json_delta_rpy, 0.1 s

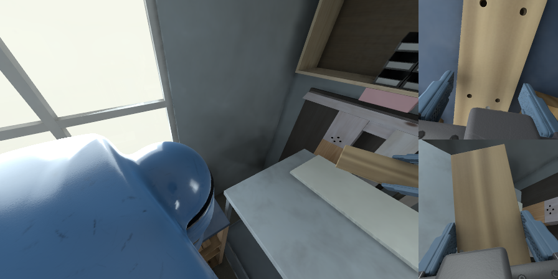R 712 40 1371, 25 71 -66, 76 28 59, 90. L 133 602 890, 0 0 -100, 70 -71 0, 94. Base. Head 61 37. Camera 73 76 1711, 39 70 -60, 87 -49 0

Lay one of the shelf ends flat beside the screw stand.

{"right": {"grip": 0.85}, "left": {"position": {"x": 13.9, "y": 5.6, "z": 11.1}, "rotation": {"roll": 0.6, "pitch": 0.0, "yaw": -0.9}, "grip": 0.57}}
